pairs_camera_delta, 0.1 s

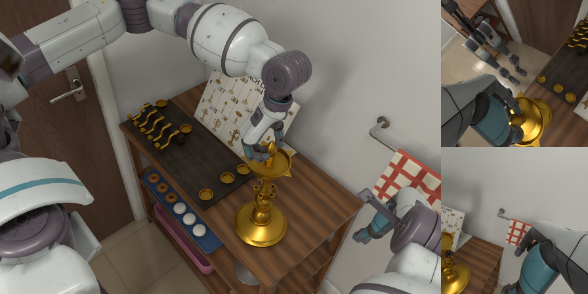R 310 154 772, -24 43 87, 74 -50 45, 43, tips 21 15 153, 22 101 155, 9 55 93. L 130 1 996, 43 50 75, 84 -53 -13, 23, tips 22 -35 153, 34 -78 155, 8 -79 154. Base. Camera 1117, 0 -67 -74

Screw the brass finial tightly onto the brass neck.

R: position x=+0 y=+0 z=+0 grip=-1 thumb thumb_x=+1 thumb_y=+0 thumb_z=+0 index index_x=+0 index_y=+1 index_z=+0 middle middle_x=+0 middle_y=+0 middle_z=+0 | L: position x=+0 y=-2 z=+2 rotation rx=+0.9 ry=+16.9 rz=+18.5 grip=-15 thumb thumb_x=+1 thumb_y=-10 thumb_z=-2 index index_x=-1 index_y=+8 index_z=-2 middle middle_x=+0 middle_y=+4 middle_z=-2 | base forward=+0 left=+0 turn_left=+0.0
